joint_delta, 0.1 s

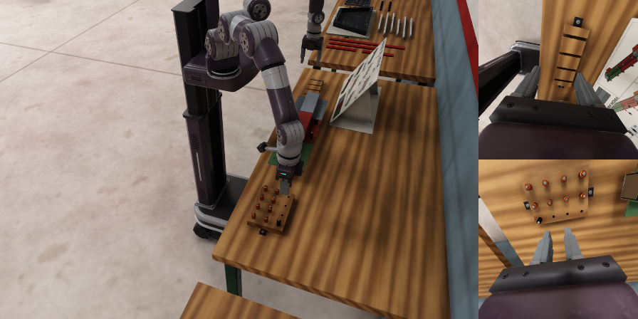R joints 45 51 18 72 2 39 -46, 406 -523 1035, 1 1 -100, 0 100 1, 26. L joints 33 25 32 117 -1 5 -122, 295 339 1034, -1 0 -100, 100 0 -1, 68. Torso joints 900. Base. Camera 553 -1271 1855, -28 68 -68, 93 36 -2

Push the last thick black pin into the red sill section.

R536595464399493538472503 L500500500499498501502500
